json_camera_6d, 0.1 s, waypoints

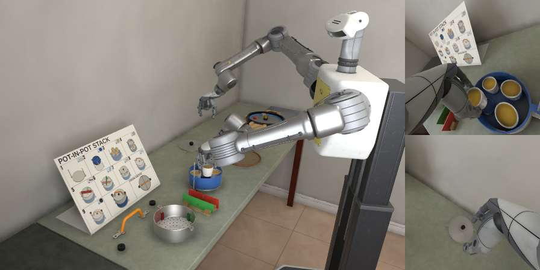R 22 -106 1812, -3 92 38, -84 -23 48, 36, tips 13 15 134, 17 87 136, 7 47 80, -11 43 72. L 20 139 1513, -3 92 39, 97 -6 23, 30, tips 13 -17 134, 16 -78 136, 7 -48 67, -11 -46 60. Base. Camera 822, 4 -92 -39
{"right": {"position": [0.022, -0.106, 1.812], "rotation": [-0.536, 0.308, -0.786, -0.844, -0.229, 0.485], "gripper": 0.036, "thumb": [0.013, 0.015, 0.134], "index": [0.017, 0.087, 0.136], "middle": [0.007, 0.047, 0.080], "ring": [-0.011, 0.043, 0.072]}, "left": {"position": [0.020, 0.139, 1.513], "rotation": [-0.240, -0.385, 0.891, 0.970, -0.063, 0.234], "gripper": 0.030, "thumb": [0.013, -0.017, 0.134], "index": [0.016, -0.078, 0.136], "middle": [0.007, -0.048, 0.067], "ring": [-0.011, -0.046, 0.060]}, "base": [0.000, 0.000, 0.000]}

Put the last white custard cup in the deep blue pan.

{"right": {"position": [0.022, -0.106, 1.812], "rotation": [-0.534, 0.312, -0.786, -0.845, -0.231, 0.482], "gripper": 0.036, "thumb": [0.013, 0.014, 0.134], "index": [0.017, 0.087, 0.136], "middle": [0.007, 0.047, 0.080], "ring": [-0.010, 0.043, 0.071]}, "left": {"position": [0.018, 0.169, 1.525], "rotation": [-0.240, -0.379, 0.894, 0.970, -0.061, 0.235], "gripper": 0.015, "thumb": [0.011, -0.032, 0.131], "index": [0.018, -0.062, 0.132], "middle": [0.007, -0.048, 0.067], "ring": [-0.011, -0.046, 0.060]}, "base": [0.000, 0.000, 0.000]}
